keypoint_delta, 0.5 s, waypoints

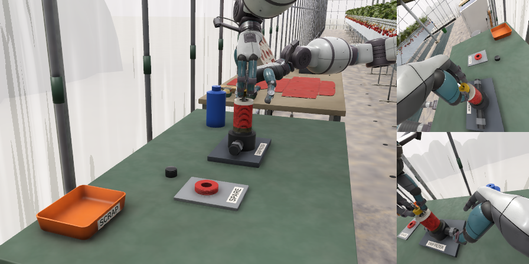R 187 275 1237, -25 62 -74, -95 0 31, 51, tips 22 9 153, 22 107 155, 8 55 93. L 135 215 1078, -1 100 -1, -3 1 100, 24, tips 21 -34 153, 34 -79 155, 9 -78 154. Base. Camera 1171, 0 31 95, 100 -1 0

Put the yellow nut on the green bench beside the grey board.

R500500500504500498496500501t500500500i500501500m500500499 L498483499502501486501501516t503471490i498514495m499512495 B500500500
